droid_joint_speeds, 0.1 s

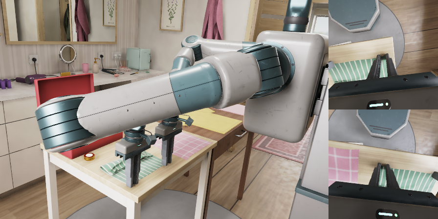R joints 93 0 -124 111 -101 57 -67, 418 62 13, 0 0 -100, 0 100 0, 18. L joints 67 56 -96 129 63 -80 77, 420 267 13, 1 0 -100, 1 100 0, 18. Torso joints 736. Base. Camera -111 859 534, 55 -78 -30, -80 -59 7

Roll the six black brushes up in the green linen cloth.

[-0.02, 0.01, 0.03, -0.06, 0.10, -0.02, -0.11, 0.91, 0.00, 0.00, 0.00, 0.00, 0.00, 0.00, 0.00, 0.90, -0.001, 0.000, 0.000, 0.00]
